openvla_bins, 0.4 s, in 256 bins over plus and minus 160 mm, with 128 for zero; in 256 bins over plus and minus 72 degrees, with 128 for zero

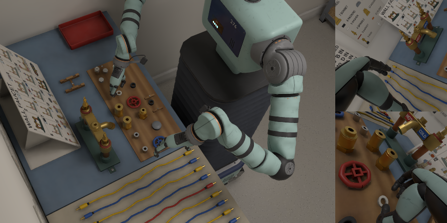R -193 -80 1708, -1 55 84, -49 72 -48, 19, tips 13 17 90, 14 61 92, 5 37 62. L 16 121 1346, -9 51 86, 98 -10 17, 81, tips 13 10 103, 18 -89 104, 3 -90 105. Base. Camera 1458, 9 -51 -86

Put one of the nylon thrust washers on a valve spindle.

127 137 142 128 128 128 62 128 128 128 128 128 128 128 128 128 128 128 128 128 128 128 255 128 128 128 128 128 128 128 128 128 128 128 128
